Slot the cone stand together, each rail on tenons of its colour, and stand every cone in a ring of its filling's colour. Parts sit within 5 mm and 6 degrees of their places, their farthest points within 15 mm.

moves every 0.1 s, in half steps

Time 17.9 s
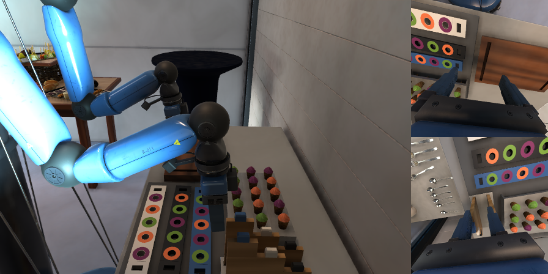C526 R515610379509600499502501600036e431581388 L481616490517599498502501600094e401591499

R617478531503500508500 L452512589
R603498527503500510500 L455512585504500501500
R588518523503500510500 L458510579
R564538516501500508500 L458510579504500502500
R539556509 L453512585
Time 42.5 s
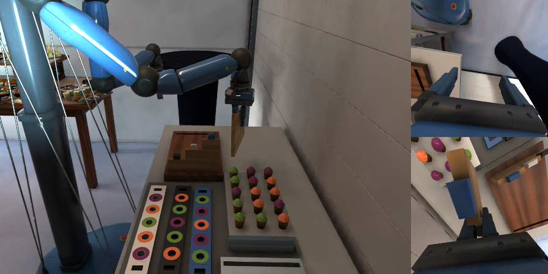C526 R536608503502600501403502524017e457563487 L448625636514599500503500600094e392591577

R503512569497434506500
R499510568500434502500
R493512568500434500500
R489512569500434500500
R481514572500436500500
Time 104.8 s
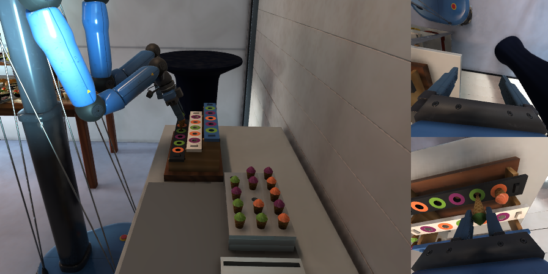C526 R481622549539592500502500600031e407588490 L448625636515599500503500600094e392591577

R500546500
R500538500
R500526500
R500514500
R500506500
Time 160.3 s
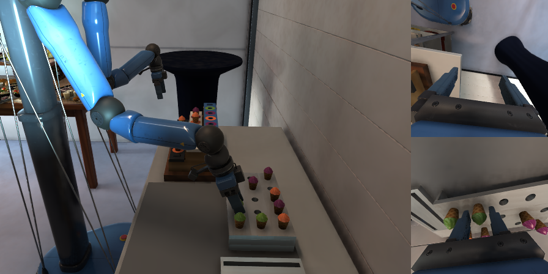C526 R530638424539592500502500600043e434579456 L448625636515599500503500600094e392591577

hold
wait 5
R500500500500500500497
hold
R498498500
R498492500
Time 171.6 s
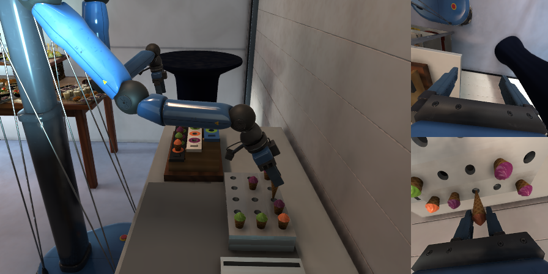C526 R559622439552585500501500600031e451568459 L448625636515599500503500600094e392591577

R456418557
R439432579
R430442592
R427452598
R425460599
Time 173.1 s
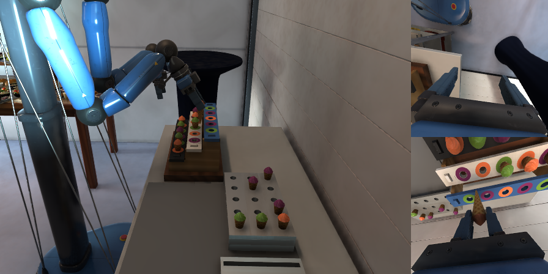C526 R501596515553585499502500600031e410589483 L448625636515599500503500600094e392591577

R471560537
R488546515
R498526504
R500510500500500500500
hold
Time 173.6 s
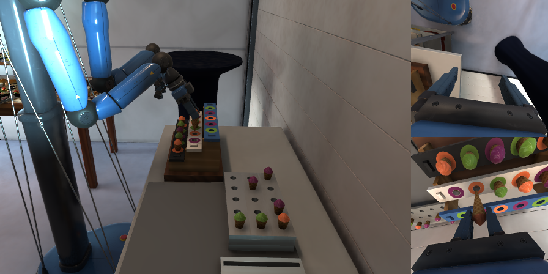C526 R497606519552585500502500600031e405590481 L448625636515599500503500600094e392591577

hold
R500502502
R500508502
R500522502
R500536502
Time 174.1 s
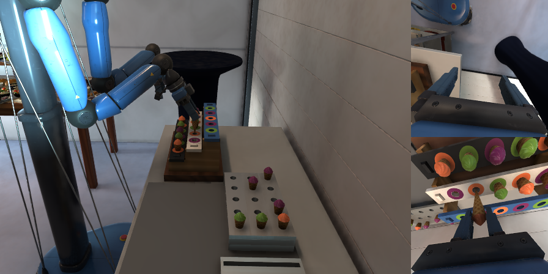C526 R497608520552585499502500600031e404590481 L448625636515599500503500600094e392591577

R498544500
R498546500
R498538500
R500526500
R500516500
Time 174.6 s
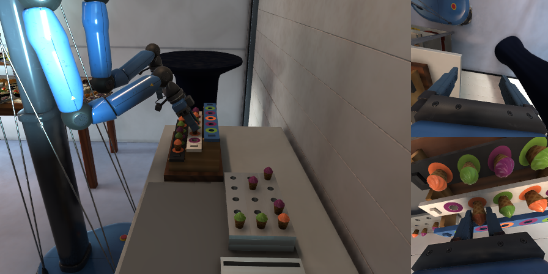C526 R497619520552585499502500600031e401590479 L448625636515599500503500600094e392591577

hold
hold
hold
R500502502500500500512
hold
R500500502
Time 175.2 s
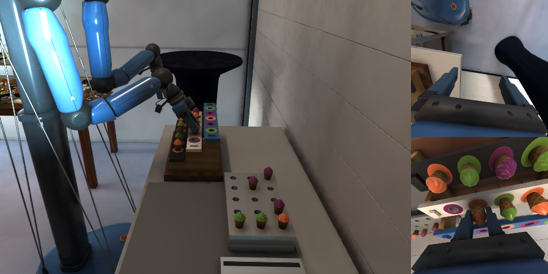C526 R497620520553585499502500600031e401590478 L448625636515599500503500600094e392591577

hold
hold
hold
R500496498
R500490498
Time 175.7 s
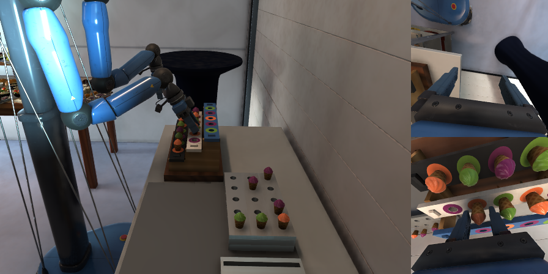C526 R497620520552585499502500600043e401590479 L448625637515599500503500600094e392591577

R500472500
R500448500
R510440487
R527448465500500502500
R544464439499500504500
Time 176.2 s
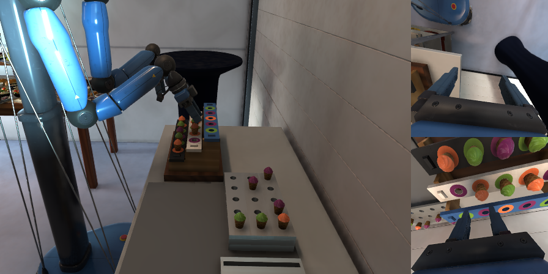C526 R499608516552585499501500600043e405590480 L448625637515599500503500600094e392591577

R561484415499500504500
R571502400501500506500
R574512397501500508500
R573518399499500508500
R573522399499500508500
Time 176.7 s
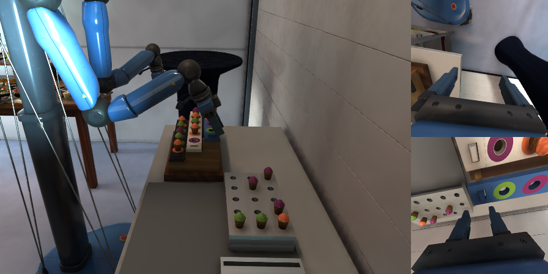C526 R520609487545589500501499600043e418587478 L448625636515599500503500600094e392591577

R573524399499502506500
R571528400499502506500
R571536402499500506500
R569542404499500506500
R559548417499500504500
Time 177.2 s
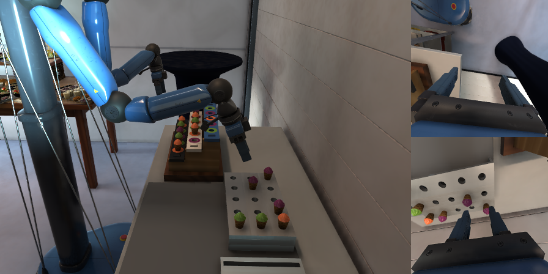C526 R540619460540592500501499600043e437580469 L448625636515599500503500600094e392591577

R544554439500500502500
R527548463
R512530487
R502514500
hold
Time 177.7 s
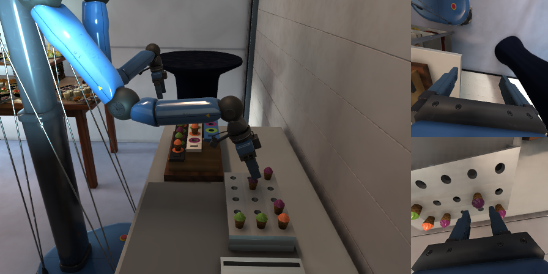C526 R545628453539592500501499600043e443575465 L448625636515599500503500600094e392591577

hold
hold
hold
R500506502
R500512502
R500526500
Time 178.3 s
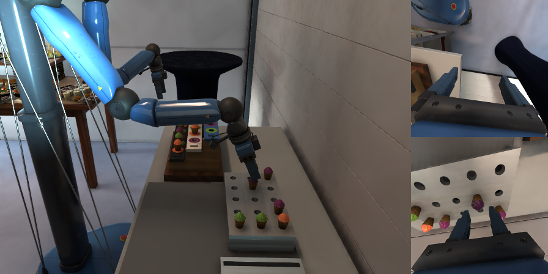C526 R545629453539592500501499600043e443575466 L448625636515599500503500600094e392591577

R500538498
R500538500
R500530500
R500518500
R500508500
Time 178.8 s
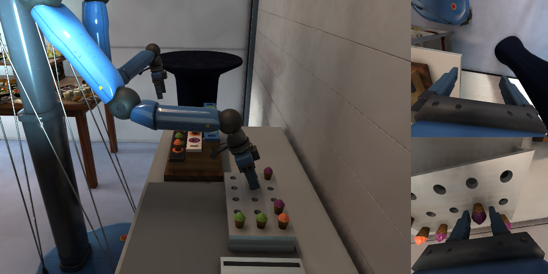C526 R545638453539592500501499600043e444575465 L448625636515599500503500600094e392591577

hold
hold
R498500500500500500490
R498500500
hold
hold
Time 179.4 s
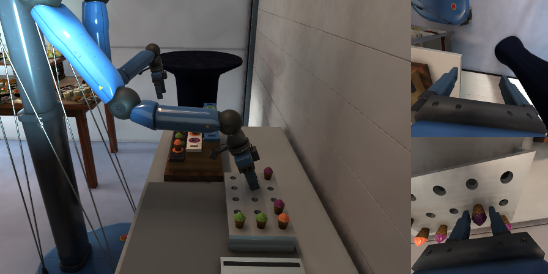C526 R545638453539592500501499600038e443575465 L448625636515599500503500600094e392591577

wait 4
R500500500500500500497
hold
R500496500
R500492500
R500474502
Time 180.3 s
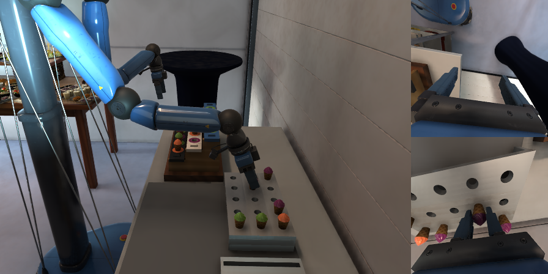C526 R545638453539592500501499600031e443575465 L448625636515599500503500600094e392591577

R500448502
R496422503
R489402511
R474398529
R453408552
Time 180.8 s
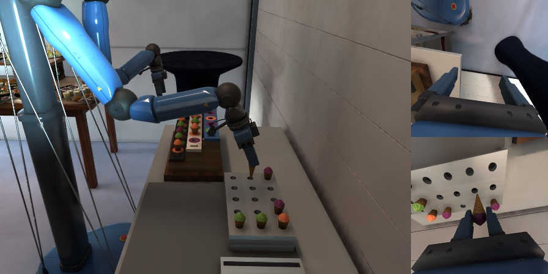C526 R542616456540592500501499600031e441577467 L448625636515599500503500600094e392591577

R435424570
R423434581
R418444586
R416452590
R414460592
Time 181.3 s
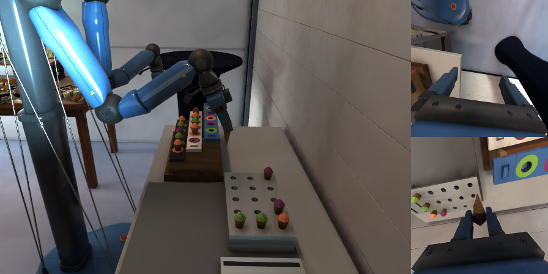C526 R522598478540592500501500600031e429583475 L448625636515599500503500600094e392591577

R414468592
R416484592
R418504588
R432528572
R453554548
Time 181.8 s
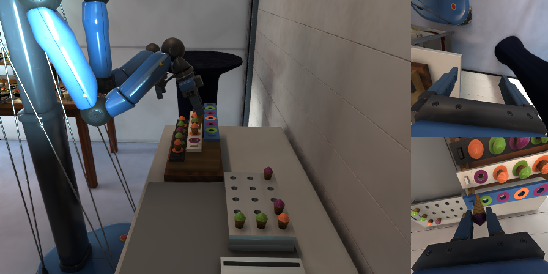C526 R500596502540592500502500600031e414588481 L448625637515599500503500600094e392591577

R475560525
R491546509
R500526502
R500510502
hold
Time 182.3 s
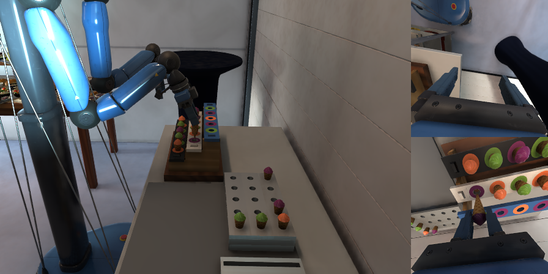C526 R497607505539592500502499600031e408589479 L448625636515599500503500600094e392591577

hold
hold
R500502498
R500508498
R498524498
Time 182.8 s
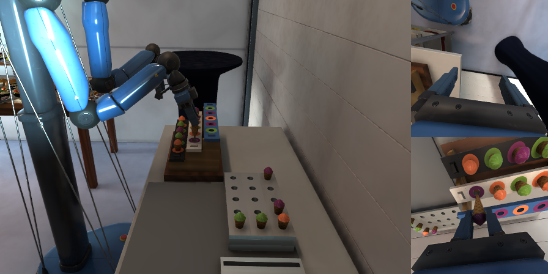C526 R497607505539592500501499600031e407590479 L448625636515599500503500600094e392591577

R496536498
R498544498
R500546500
R500538500
R498526500
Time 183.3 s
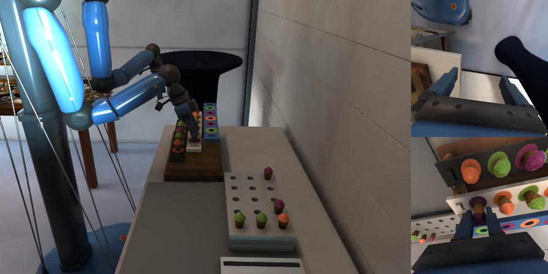C526 R496619505539592500502499600031e403590477 L448625636515599500503500600094e392591577

R500514500
R500506500
hold
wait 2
R500498500500500500516
hold
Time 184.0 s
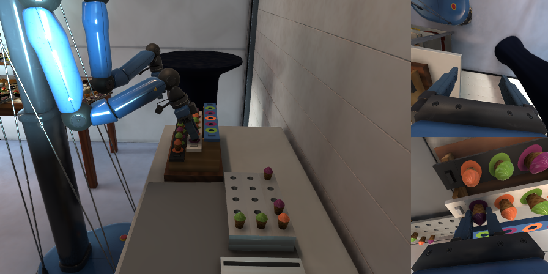C526 R496621505539592500501499600031e402590477 L448625636515599500503500600094e392591577

hold
R500500500
hold
hold
R500496500
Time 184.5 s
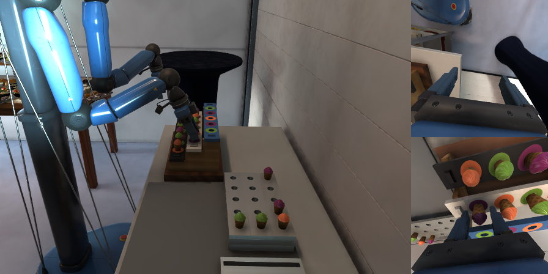C526 R496621505539592500501499600047e402590477 L448625636515599500503500600094e392591577

R500490500
R500472500
R500448500
R500442500
R498456500
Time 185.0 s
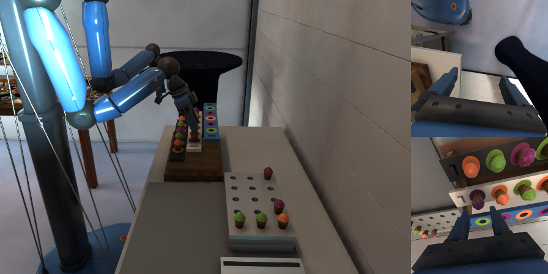C526 R496611505539592500501499600047e405590478 L448625636515599500503500600094e392591577

R500474500
hold
hold
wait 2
B500499500
B500491500
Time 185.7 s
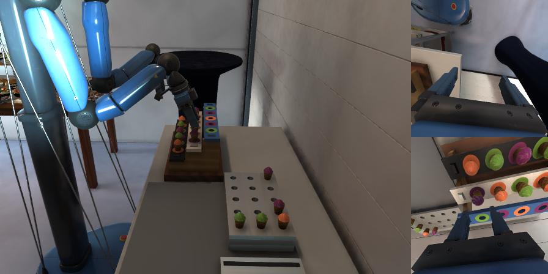C526 R496608505539592500501499600047e407590479 L448625636515599500503500600094e392591577

B500478501
B500466502
B500459502
B500460502
B501469502
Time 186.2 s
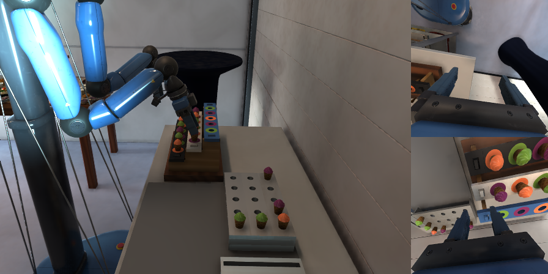C526 R496608487539592500501499600047e407590461 L447624619515599500502499600094e391591559

B501484501
hold
hold
hold
hold
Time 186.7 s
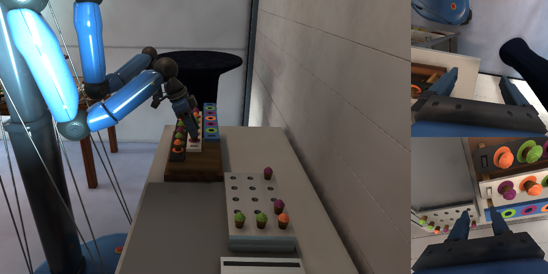C526 R496608486539592500501500600047e407590458 L447625617515599500502500600094e391591555

hold
hold
hold
hold
hold
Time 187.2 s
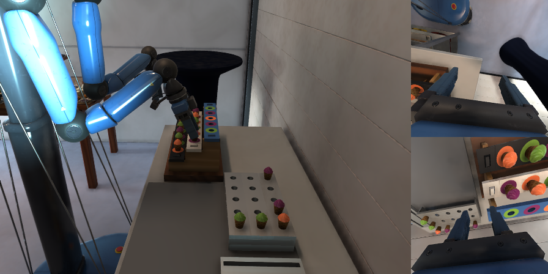C526 R496608483539592501501499600047e407590457 L447624614515599501502499600094e391591555

R499498506500500500496 B500500500
R503500494500500500500
R507504479
R518508454
R529510433
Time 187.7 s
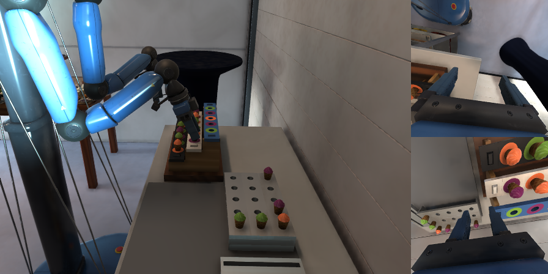C526 R498609479539592500501499600043e407590456 L447625615515599500502500600094e391591555

R539514416
R544516407
R545516401
R545516399498502500500
R543516399
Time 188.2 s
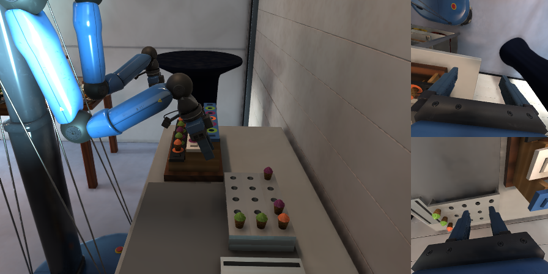C526 R509613456539592501501499600043e413589452 L447625615515599500502500600094e391591555

R545516399
R545518399
R545520401
R543524401
R542526405
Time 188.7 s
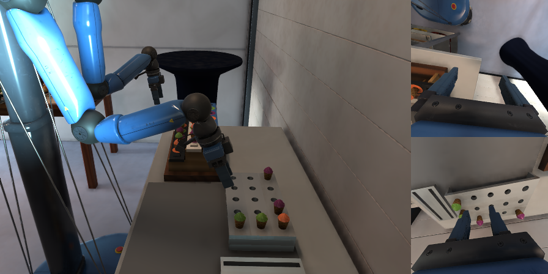C526 R522619426539592500501500600043e424585444 L447625615515599500502500600094e391591555

R539532414
R531538429
R517532460
R506520487
R502510500
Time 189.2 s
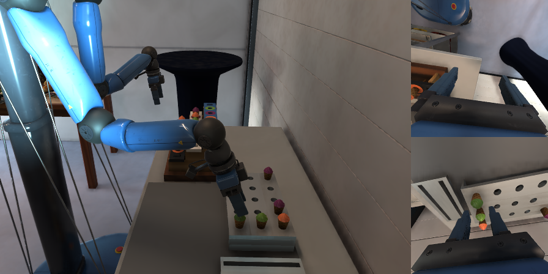C526 R529628410539592500501500600043e432581437 L447625615515599500502500600094e391591555

R500502502
R500498502498500500500
hold
R500500500
hold
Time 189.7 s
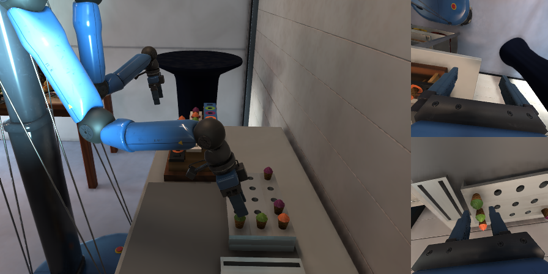C526 R529628410539592499501501600043e432581438 L447625615515599500502500600094e391591555

R500504498
R500510498
R501526496
R501540494
R501538496
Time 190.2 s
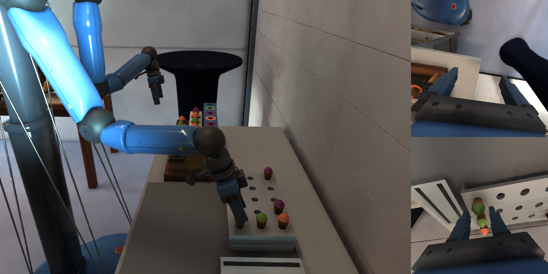C526 R529632409539592499501501600043e432581437 L447625615515599500502500600094e391591555

R500530498
R498518500
R498508502
R500502502
hold
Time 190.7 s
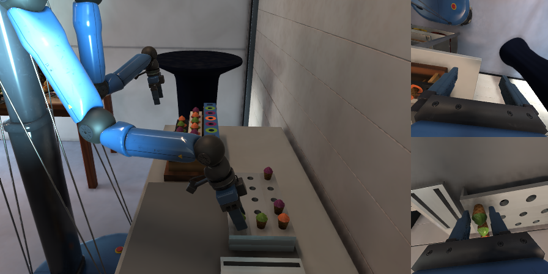C526 R530638409539592499501501600043e432581437 L447625615515599500502500600094e391591555

hold
hold
R498500500500500500490
hold
hold
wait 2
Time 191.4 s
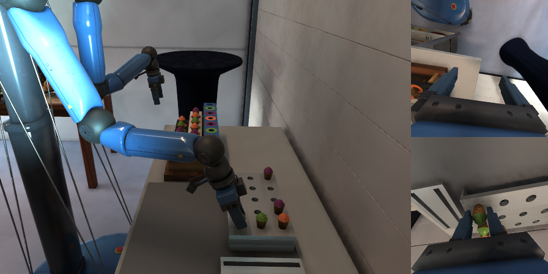C526 R529638409539592499501501600033e432581437 L447625615515599500502500600094e391591555

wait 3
R500498500500500500497
hold
R500498500
R500494500
R500476500
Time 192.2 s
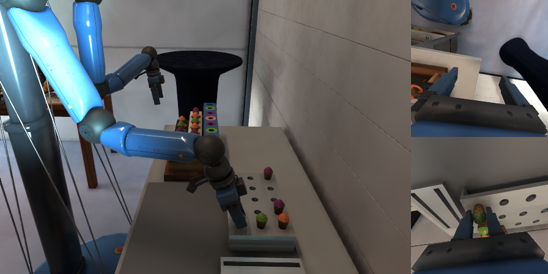C526 R530637409539592499501501600031e432581437 L447625615514599500502500600094e391591555

R500448500
R498424504
R499402510
R498396532
R494406564
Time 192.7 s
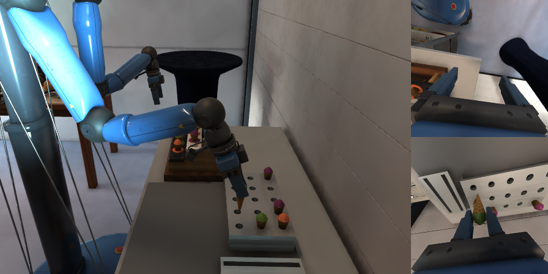C526 R529614414539592499501501600031e433581438 L447625615515599500502500600094e391591555

R490422592
R488438609
R487454619
R486464623
R484472625
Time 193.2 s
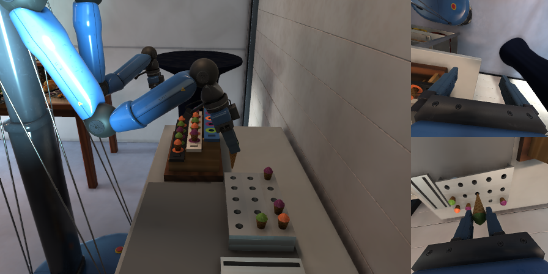C526 R526600442539592498502501600031e432582448 L447625615515599500502500600094e391591555

R484480625
R486484625
R488484625
R486486625
R486492625
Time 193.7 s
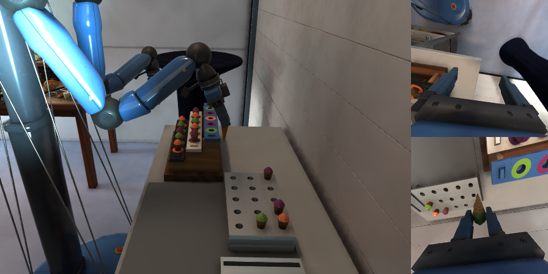C526 R521595480539592498502501600031e432582461 L447625615514599500502500600094e391591555

R486492625
R486492625
R486494625
R486494625
R486494627
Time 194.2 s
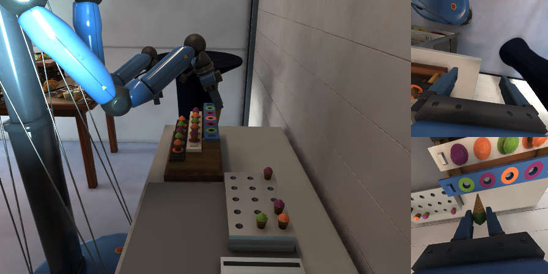C526 R518594511539592498502501600031e434577476 L447625615515599500502499600094e391591555

R486494627
R484494625
R484496625
R486496623
R487498617
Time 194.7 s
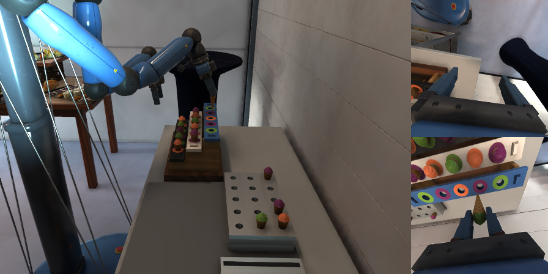C526 R514593550539592498502501600031e437566495 L447625615515599500502500600094e391591555

R487504599
R491510571
R495512542
R500512514
R502508500
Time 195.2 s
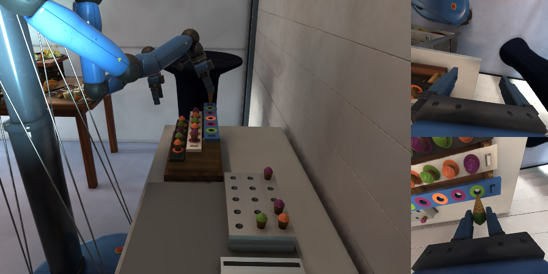C526 R512595564539592499502501600031e438558505 L447625615515599500502500600094e391591555

R500504498
hold
hold
hold
R500504500
